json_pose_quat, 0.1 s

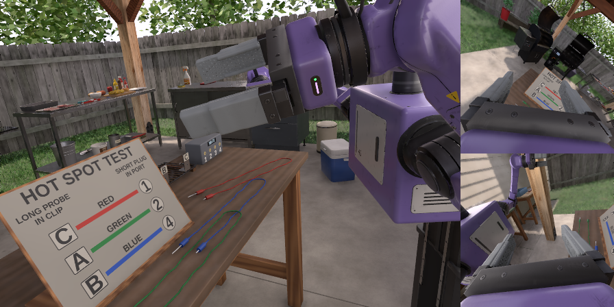R 364 -172 349, -7 97 -22, 99 5 -9, 94. L 447 430 472, 97 -12 -21, -3 -93 37, 94. Base. Camera 397 760 515, 9 -94 -32, -99 -6 -9
{"right": {"position": [0.364, -0.172, 0.349], "rotation": [0.479, -0.557, -0.545, -0.404], "gripper": 0.094}, "left": {"position": [0.447, 0.430, 0.472], "rotation": [0.159, 0.772, 0.103, 0.607], "gripper": 0.094}, "base": [0.000, 0.000, 0.000]}

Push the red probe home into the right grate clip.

{"right": {"rotation": [0.478, -0.557, -0.545, -0.404]}, "base": [0.010, 0.001, 0.109]}
